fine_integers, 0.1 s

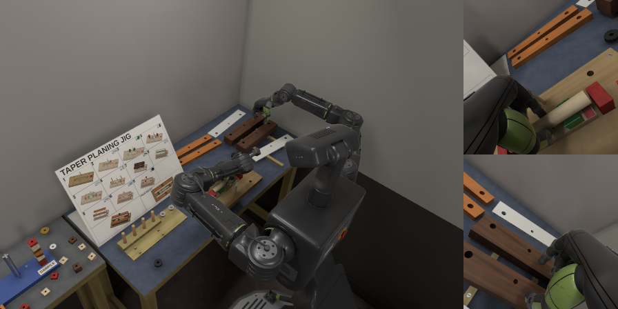R 560 -479 136, 1 0 -100, 100 -1 1, 27, tips 15 18 124, 15 76 125, 7 43 74, -10 40 66, -21 39 60. L 458 -117 63, 0 -6 -100, -100 2 0, 8, tips 16 -29 124, 16 -59 125, 7 -45 63, -10 -43 56, -22 -42 51. Base. Camera -189 710 1204, 44 -58 -68, -75 -65 7
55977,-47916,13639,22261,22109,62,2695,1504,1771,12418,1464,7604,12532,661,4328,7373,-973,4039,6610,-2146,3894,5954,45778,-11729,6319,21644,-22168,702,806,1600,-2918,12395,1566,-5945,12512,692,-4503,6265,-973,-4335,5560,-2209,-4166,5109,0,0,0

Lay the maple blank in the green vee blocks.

55971,-47918,13638,22261,22105,55,2683,1513,1700,12422,1459,7595,12533,661,4324,7378,-974,4043,6613,-2166,3891,5926,45710,-11610,5857,21643,-22162,692,0,1714,-4265,12012,1736,-4710,12096,689,-4509,6264,-981,-4356,5538,-2147,-4090,5088,-7,-1,0
